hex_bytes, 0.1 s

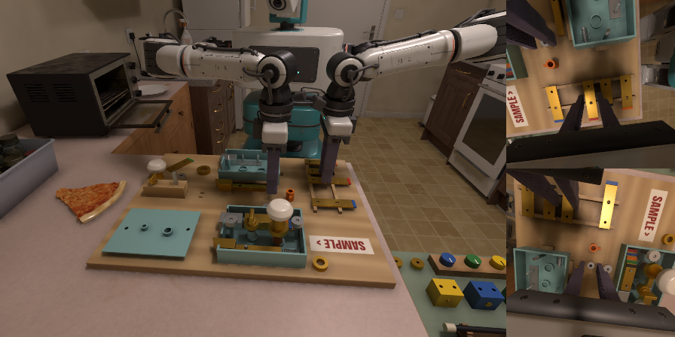R 45 368 514, 0 100 0, -8 0 -100, 29. L 186 381 577, 0 100 0, 8 0 100, 32. Base. Camera 1331, 0 53 85, 100 0 0

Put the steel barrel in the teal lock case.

7FC80682A800800800C6D800800800800800800BF1800800800
